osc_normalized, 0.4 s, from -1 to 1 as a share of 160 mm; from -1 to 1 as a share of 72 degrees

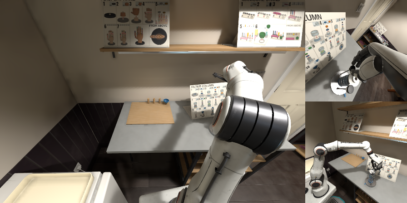R 493 -479 1126, -2 -1 -100, 18 -98 0, 15, tips 22 48 176, 34 85 178, 8 85 178, -14 57 94, -30 56 84. Base. Camera 28 140 1553, 81 -14 -57, -17 -99 0

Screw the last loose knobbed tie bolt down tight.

[-0.006, -0.003, 0.001, 0.003, 0.002, 0.366, 0.77, 0.000, 0.000, 0.000, 0.000, 0.000, 0.000, 0.000, 0.000, 0.000, 0.000, 0.000, 0.000, 0.000, 0.000, 0.000, 0.000, 0.000, 0.000]
